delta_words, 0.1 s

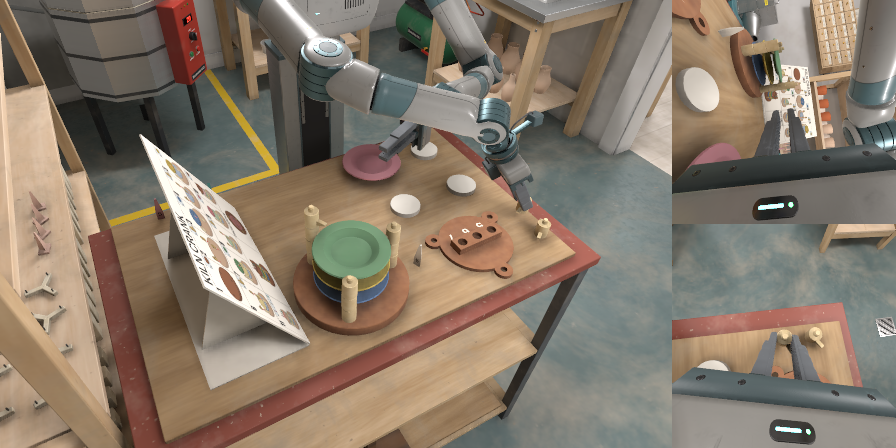R 419 752 836, 49 87 10, 20 0 -98, 26. L 109 673 914, -63 5 -78, -4 -100 -4, 15. Base. Camera 1640, 0 70 71, 100 1 0

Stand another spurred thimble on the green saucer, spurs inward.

R left 31 up 44 near 25 tipaway 1 cw 13 close 26 L right 0 tipaway 0 B500500500
